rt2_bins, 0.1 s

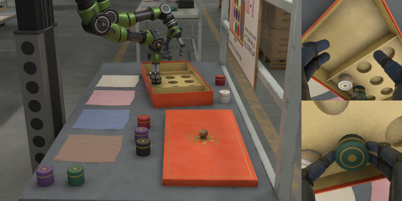R 426 203 858, -1 0 -100, 0 -100 0, 44, tips 0 -31 145, 12 30 146, -12 30 146. L 502 438 942, 0 0 -100, 86 -51 0, 71, tips 0 45 145, 12 -43 146, -12 -43 146. Base. Camera 656 -1844 1480, -12 93 -34, 99 12 -2

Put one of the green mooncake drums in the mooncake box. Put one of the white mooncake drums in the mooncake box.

0 128 128 127 128 128 128 196 128 128 128 128 128 128 128 128 128 128 128 128 128 128 128 111 128 128 128 128 128 128 128 128 128 128 128 128
